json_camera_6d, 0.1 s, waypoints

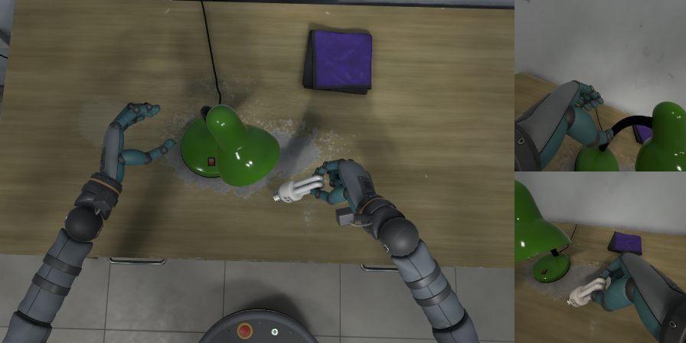R 117 23 1065, -59 10 80, 10 -97 20, 6, tips 16 32 124, 16 60 125, 6 46 61, -10 43 55, -22 42 50. L -181 -82 1016, 80 -39 46, 42 91 4, 52, tips 15 -13 124, 21 -80 125, 4 -80 125, -12 -81 122, -27 -83 109. Camera 1177, 0 -20 -98
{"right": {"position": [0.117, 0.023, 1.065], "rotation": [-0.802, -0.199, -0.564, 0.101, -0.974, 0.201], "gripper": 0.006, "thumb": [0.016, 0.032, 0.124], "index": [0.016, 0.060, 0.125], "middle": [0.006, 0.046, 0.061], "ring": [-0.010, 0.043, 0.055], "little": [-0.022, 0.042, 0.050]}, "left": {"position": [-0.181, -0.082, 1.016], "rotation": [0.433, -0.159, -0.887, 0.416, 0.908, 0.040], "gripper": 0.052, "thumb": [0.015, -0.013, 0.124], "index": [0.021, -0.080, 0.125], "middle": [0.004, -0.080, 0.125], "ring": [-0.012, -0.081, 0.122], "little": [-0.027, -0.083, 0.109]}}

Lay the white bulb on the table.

{"right": {"position": [0.105, 0.022, 1.074], "rotation": [-0.794, -0.196, -0.576, 0.097, -0.976, 0.197], "gripper": 0.000, "thumb": [0.018, 0.046, 0.119], "index": [0.018, 0.047, 0.120], "middle": [0.006, 0.045, 0.062], "ring": [-0.010, 0.044, 0.055], "little": [-0.021, 0.042, 0.051]}, "left": {"position": [-0.181, -0.082, 1.016], "rotation": [0.434, -0.154, -0.888, 0.410, 0.911, 0.042], "gripper": 0.052, "thumb": [0.015, -0.013, 0.124], "index": [0.021, -0.081, 0.126], "middle": [0.004, -0.080, 0.125], "ring": [-0.012, -0.080, 0.122], "little": [-0.027, -0.083, 0.109]}}
